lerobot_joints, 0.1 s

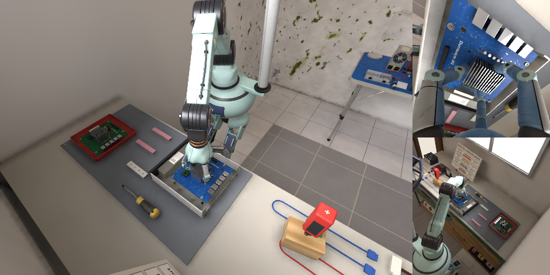R joints -28 37 78 -5 57 31, 504 277 86, 0 0 -100, 100 0 0, 49, tips 0 -32 146, 30 17 146, -27 16 146. Torso joints 261. Base. Camera 823 570 703, -54 -44 -72, -61 79 -3
{"j1.pos": -28.1, "j2.pos": 37.1, "j3.pos": 78.4, "j4.pos": -4.5, "j5.pos": 56.8, "j6.pos": 30.5, "grip.pos": 35, "thumb_x.pos": 0.0, "thumb_y.pos": -31.5, "thumb_z.pos": 145.5, "index_x.pos": 29.9, "index_y.pos": 17.4, "index_z.pos": 146.2, "middle_x.pos": -27.5, "middle_y.pos": 15.8, "middle_z.pos": 145.8, "t1.pos": 261.1, "forward.pos": 0.0, "left.pos": 0.0, "turn_left.pos": 0.0}

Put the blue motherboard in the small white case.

{"j1.pos": -27.9, "j2.pos": 37.4, "j3.pos": 79.1, "j4.pos": -4.3, "j5.pos": 55.6, "j6.pos": 30.2, "grip.pos": 24, "thumb_x.pos": 0.0, "thumb_y.pos": -7.6, "thumb_z.pos": 135.2, "index_x.pos": -4.9, "index_y.pos": 1.0, "index_z.pos": 128.2, "middle_x.pos": 5.5, "middle_y.pos": -0.6, "middle_z.pos": 127.8, "t1.pos": 261.2, "forward.pos": 0.0, "left.pos": 0.2, "turn_left.pos": 0.0}
